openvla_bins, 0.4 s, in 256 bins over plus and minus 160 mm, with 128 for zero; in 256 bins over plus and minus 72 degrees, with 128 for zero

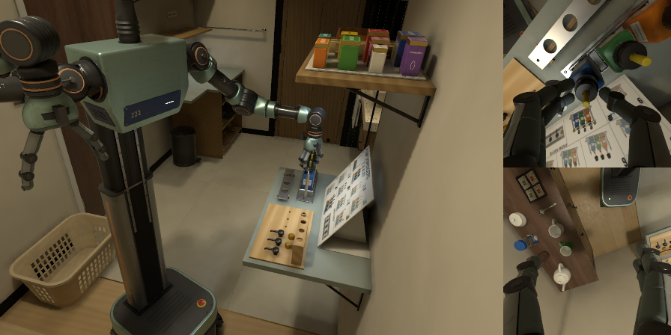R -366 -3 641, -3 86 51, 57 -40 72, 126, tips 0 -75 146, 12 74 147, -12 74 147. L 266 -8 1466, -3 86 50, 86 -24 46, 33, tips 0 25 145, 12 -25 146, -12 -25 147. Base. Camera 882, 3 -86 -51

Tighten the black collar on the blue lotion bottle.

128 128 128 128 128 128 255 128 128 128 128 128 128 128 128 128 127 126 127 130 58 87 68 128 128 128 128 128 128 128 128 128 128 128 128
